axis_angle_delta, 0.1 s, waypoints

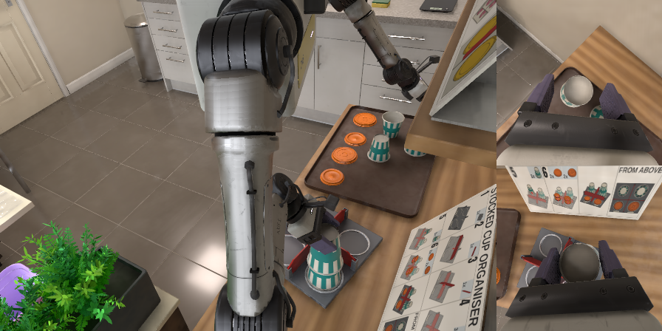R 155 -120 186, 70 0 -71, 0 -100 0, 61. L 437 578 157, 72 22 -66, 29 -96 0, 77. Base. Camera 190 -671 896, -27 71 -65, 96 26 -11

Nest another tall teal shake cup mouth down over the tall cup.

right position: -0.1 0.0 -3.0; rotation: 0.93 -0.38 0.05 0.7; gripper: 6.0
left position: 0.1 -0.1 0.1
base: 0.0 0.0 0.1
